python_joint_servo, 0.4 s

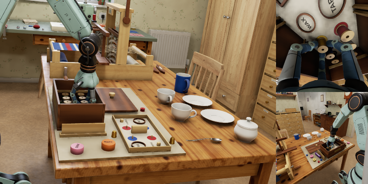R joints 15 7 125 21 40 -138, 355 -52 52, 3 17 -98, -29 94 15, 26, tips 0 -20 146, 19 11 147, -17 10 147. Torso joints 114. Base. Camera -51 -1200 524, 47 83 -31, 88 -45 12
arm.servo_j([0.263, 0.113, 2.175, 0.363, 0.693, -2.409])
arm.gripper.move(0.026)
arm.move_thumb(0.000, -0.020, 0.146)
arm.move_index(0.019, 0.011, 0.147)
arm.move_middle(-0.017, 0.010, 0.147)
torso.move(0.114)
base.move(0.000, 0.000, 0.000)

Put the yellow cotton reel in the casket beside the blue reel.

arm.servo_j([0.265, 0.107, 2.190, 0.378, 0.672, -2.428])
arm.gripper.move(0.041)
arm.move_thumb(0.000, -0.027, 0.146)
arm.move_index(0.025, 0.014, 0.146)
arm.move_middle(-0.024, 0.015, 0.146)
